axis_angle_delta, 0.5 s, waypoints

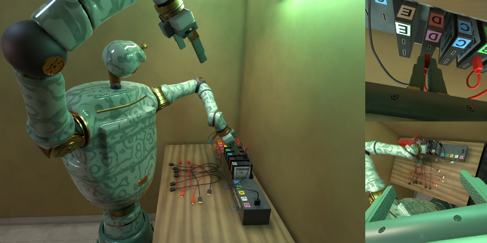R 367 21 690, 11 62 -78, 80 -52 -29, 110. L 433 403 195, 48 26 -84, -49 87 -1, 8. Base. Camera 645 -542 700, -46 82 -34, 88 48 -2

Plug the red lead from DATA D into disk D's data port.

right position: 0.0 0.0 0.0
left position: 0.1 0.3 -1.4; rotation: 0.48 0.53 0.70 0.7; gripper: 0.0
